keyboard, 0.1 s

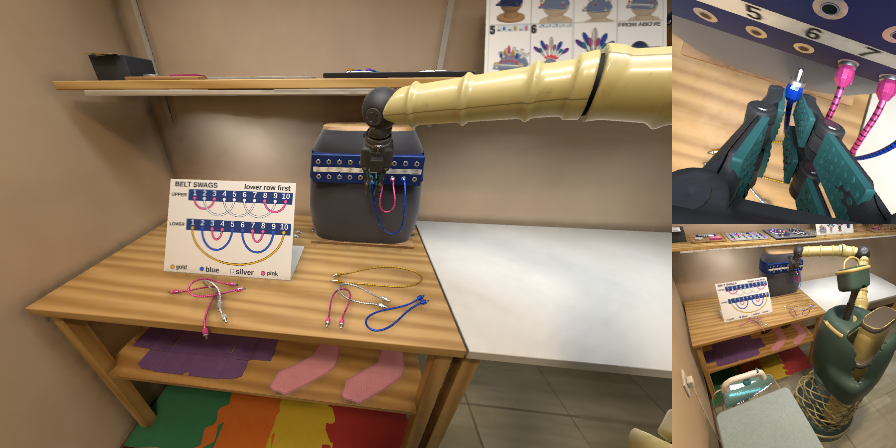R 109 228 666, 4 92 40, 100 0 -9, 11. Head -9 28. Camera 1290, 0 47 88, 100 0 0

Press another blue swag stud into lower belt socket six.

> a1 r1 w5 e1 x2
